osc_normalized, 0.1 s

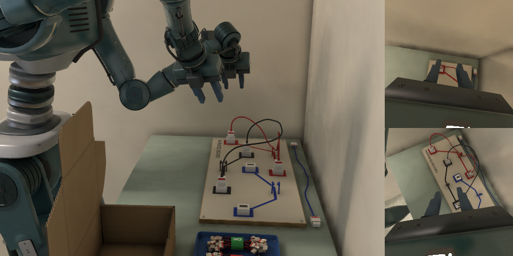R 415 70 1020, 29 49 -82, 95 -27 17, 38. L 469 366 987, 10 60 -79, 99 -8 7, 37. Base. Camera 489 -1143 1335, -9 95 -31, 100 10 0

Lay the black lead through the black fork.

[0.000, 0.000, 0.000, 0.000, 0.000, 0.000, 0.30, 0.000, 0.000, 0.000, 0.000, 0.000, 0.000, 0.33, 0.001, 0.046, -0.001]
